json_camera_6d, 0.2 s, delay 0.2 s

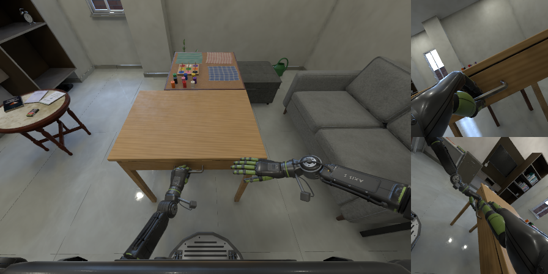R 202 183 646, -30 55 78, -93 -37 -9, 29, tips 55 104 75, 27 143 97, 4 153 102, -18 145 98, -40 123 85. L -86 183 793, 27 -3 96, 0 100 3, 0, tips 15 -41 123, 20 -53 125, 5 -48 122, -13 -49 122, -27 -55 109. Base. Head 0 50. Camera 1403, 0 -64 -77
{"right": {"position": [0.202, 0.183, 0.646], "rotation": [-0.234, 0.750, -0.618, -0.926, -0.366, -0.094], "gripper": 0.029, "thumb": [0.055, 0.104, 0.075], "index": [0.027, 0.143, 0.097], "middle": [0.004, 0.153, 0.102], "ring": [-0.018, 0.145, 0.098], "little": [-0.040, 0.123, 0.085]}, "left": {"position": [-0.086, 0.183, 0.793], "rotation": [0.962, 0.011, -0.272, -0.002, 0.999, 0.033], "gripper": 0.000, "thumb": [0.015, -0.041, 0.123], "index": [0.020, -0.053, 0.125], "middle": [0.005, -0.048, 0.122], "ring": [-0.013, -0.049, 0.122], "little": [-0.027, -0.055, 0.109]}, "base": [0.000, 0.000, 0.000], "head": [0.000, 0.873]}

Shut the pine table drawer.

{"right": {"position": [0.202, 0.183, 0.646], "rotation": [-0.234, 0.751, -0.617, -0.926, -0.366, -0.094], "gripper": 0.030, "thumb": [0.055, 0.104, 0.075], "index": [0.027, 0.143, 0.097], "middle": [0.005, 0.153, 0.102], "ring": [-0.018, 0.144, 0.097], "little": [-0.040, 0.123, 0.085]}, "left": {"position": [-0.088, 0.175, 0.796], "rotation": [0.962, 0.011, -0.271, -0.002, 0.999, 0.033], "gripper": 0.000, "thumb": [0.020, -0.073, 0.106], "index": [0.019, -0.034, 0.116], "middle": [0.005, -0.045, 0.121], "ring": [-0.013, -0.048, 0.122], "little": [-0.027, -0.054, 0.109]}, "base": [0.000, 0.000, 0.000], "head": [0.000, 0.873]}
